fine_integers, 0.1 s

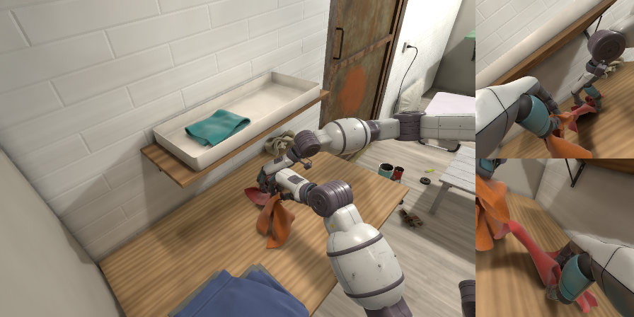R 938 -143 31, 8 12 -99, 96 26 11, 35, tips 22 30 153, 30 86 154, 6 85 154. L 859 17 178, 39 -20 -90, -76 48 -44, 0, tips 22 -50 151, 31 -70 154, 6 -72 155. Base. Camera 689 638 844, 36 -71 -61, -92 -37 -11
93820,-14285,3065,-18890,-24939,-2289,3477,2168,3024,15307,2980,8571,15440,600,8510,15405,85931,1691,17794,-13902,24763,-5435,18,2208,-5032,15092,3080,-7014,15411,619,-7167,15477,0,0,0

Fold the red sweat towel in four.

93841,-14366,2944,-18906,-24914,-2262,3590,2130,3029,15290,2976,8579,15424,587,8668,15448,85651,2447,19494,-13886,24759,-5429,0,2510,-7682,13896,2911,-4933,14498,674,-6005,14922,-6,1,0
